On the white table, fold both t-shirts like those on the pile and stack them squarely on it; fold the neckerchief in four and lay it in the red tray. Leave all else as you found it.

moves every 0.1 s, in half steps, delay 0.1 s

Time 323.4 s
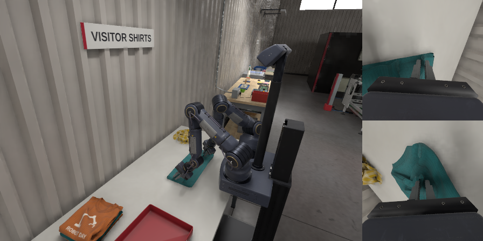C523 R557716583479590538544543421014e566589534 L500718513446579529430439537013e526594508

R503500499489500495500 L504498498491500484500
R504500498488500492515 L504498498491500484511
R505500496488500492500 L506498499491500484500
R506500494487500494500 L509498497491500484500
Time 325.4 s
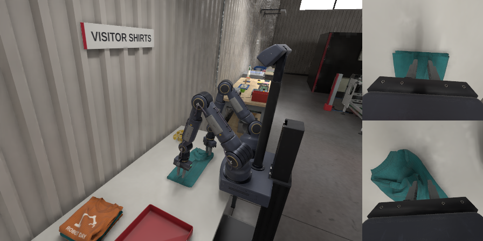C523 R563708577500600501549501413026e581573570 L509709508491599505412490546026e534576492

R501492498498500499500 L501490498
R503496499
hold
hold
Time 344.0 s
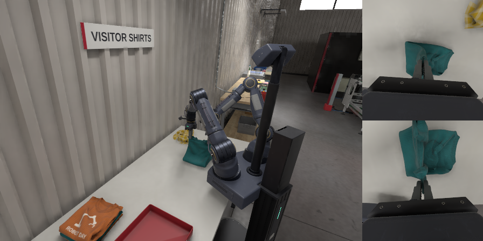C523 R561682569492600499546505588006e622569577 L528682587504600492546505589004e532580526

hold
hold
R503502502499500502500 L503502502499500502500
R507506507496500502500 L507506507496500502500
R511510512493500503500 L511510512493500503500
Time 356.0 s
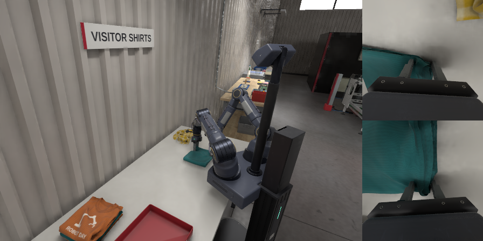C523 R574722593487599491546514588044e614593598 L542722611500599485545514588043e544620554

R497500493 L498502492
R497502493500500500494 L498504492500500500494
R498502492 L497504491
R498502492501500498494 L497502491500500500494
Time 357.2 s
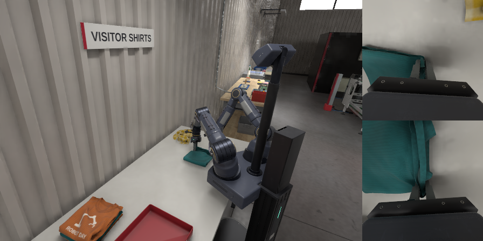C523 R572721590487599491545514588011e611592596 L540722607500599485546514588011e542617553

R499502490500500500494 L495504489500500500495
R502504494501500498495
R502504497 L499504494
L499504494500500500495
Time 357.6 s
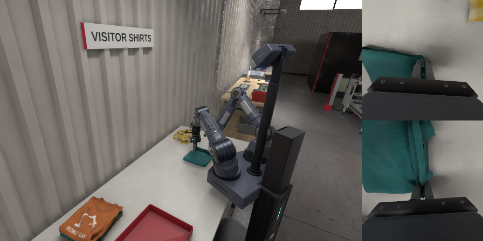C523 R571721589487599492545513588009e610591595 L539721606500599485546514588009e542616552

hold
hold
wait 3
R503500495 L499500497
R503494495 L498496496
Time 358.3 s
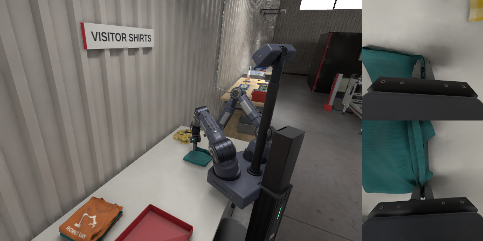C523 R571721589487599492545513588009e610591595 L539721606500599485546514588008e542616552

R502488494 L499488494
R500480493498500499500 L499482494
R500474493 L499474494
R500470493 L497470493501498503500
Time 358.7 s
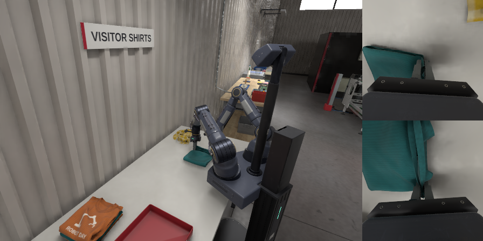C523 R571717588488599491546514588008e613589594 L539718605500599485546514588007e542613551

R498468492 L497466493502498501500
R497466491503502499500 L496464492503500499500
R497466491504502498500 L495466489504500498500
R496468488505500496500 L494468487504500498500
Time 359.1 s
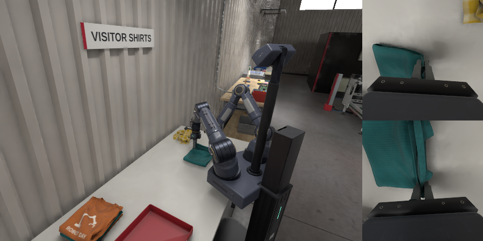C523 R571710586488599493546512588008e615583590 L538711604500599487545512588007e541606548

R494468487 L494466487504500498500
R493468486504500498500 L494468487504500498500
R494472487504500498500 L494470487504500498500
R496476488504500498500 L494476487
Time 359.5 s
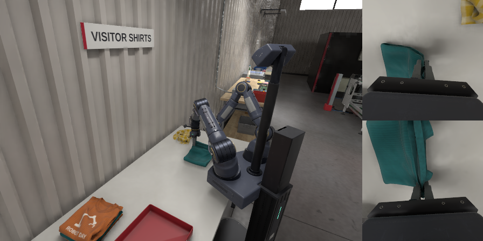C523 R569704584490599495546509588008e615578585 L537704601502599490546508589007e539599544

R497482491 L498482489503500499500
R497488493 L498488492
R498492496 L499492494
L499496497
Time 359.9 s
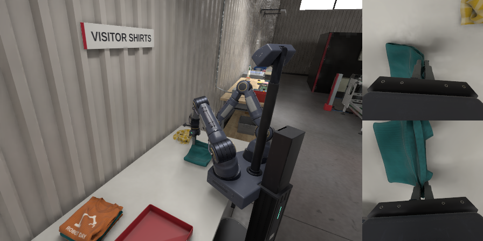C523 R569701583491599496546508588008e616576583 L536702600502600491546507589007e538596542

hold
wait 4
L503500499
hold
L501498498
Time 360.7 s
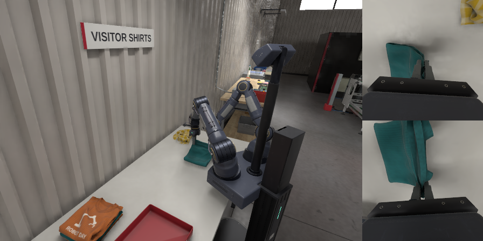C523 R569701583491599496546508588008e616576583 L537702600502600491546507589007e538596542

hold
hold
R499494494503500499500 L498494496
R498488492 L497486493501500498500
R496480488 L494480487
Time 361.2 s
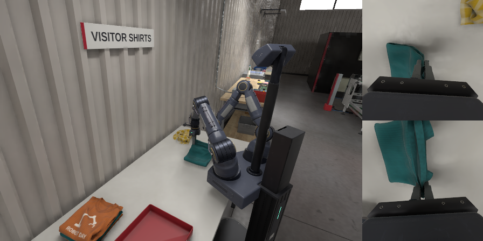C523 R568700582491600497546507589008e616575582 L536700600503600491546507589007e538595542

R496474485501500498500 L494474484503500499500
R492470480504500498500 L492468483504500498500
R490464479504500498500 L489462481
R488460475504500498500 L488460475504500498500
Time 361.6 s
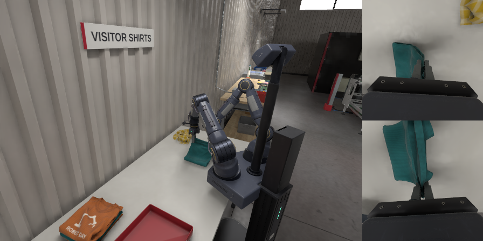C523 R567694579492600499546505589008e617572578 L534694596504600493546504589007e536590537

R486456474504500498500 L486456474504500498500
R487456472507500497500 L486454471504500498500
R487454472 L486454471504500498500
R487454470504500498500 L486452471
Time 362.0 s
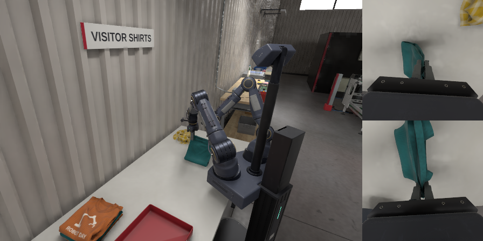C523 R564685573493600503546501589008e619567571 L531685591506600496546501589007e533582528

R487456470 L486454471501502498500
R485458468 L485456468
R483458467 L484458466
R484458466 L484458466
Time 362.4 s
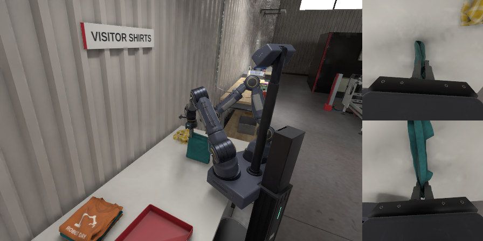C523 R560676567494600504546500589008e622564567 L528676584507600497547500588007e532575520

R486458467 L485456468
R488456471 L487456472
R489454473 L488454475
R489452476 L489452476
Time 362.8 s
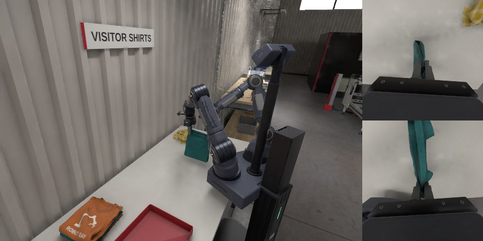C523 R557666561494600504546500589008e624562563 L525666578507600497547500588007e532571512

R492452480 L492452480
R492454483 L492452483
R496458485 L494456487
R496462488 L495460489
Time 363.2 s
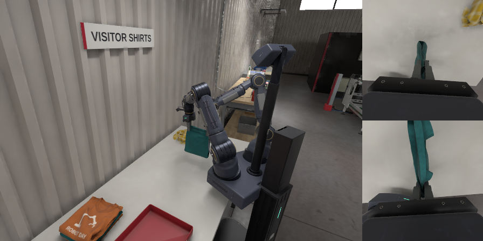C523 R555657557494600504546500589008e627560561 L523657575507600497547500588007e532567506

R498468492 L498468492
R499474494 L499474494
R501480496 L501480496
hold
